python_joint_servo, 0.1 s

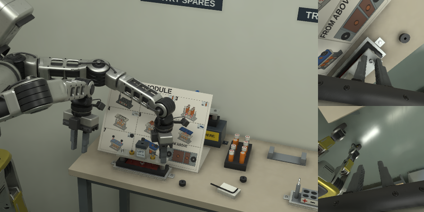R joints 117 1 -111 96 -61 79 12, 348 27 196, -5 -17 -98, 95 -30 0, 32. L joints 87 19 -107 43 -78 76 -136, 602 210 75, 0 0 -100, 35 -94 0, 19. Torso joints 477. Base. Camera 842 -1295 1078, -15 88 -46, 98 18 3
right.servo_j([2.036, 0.014, -1.939, 1.678, -1.072, 1.371, 0.212])
right.gripper.move(0.032)
left.servo_j([1.525, 0.335, -1.876, 0.758, -1.366, 1.320, -2.378])
left.gripper.move(0.019)
torso.move(0.477)
base.move(0.000, 0.000, 0.000)

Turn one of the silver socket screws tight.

left.servo_j([1.528, 0.334, -1.886, 0.757, -1.356, 1.317, -1.898])
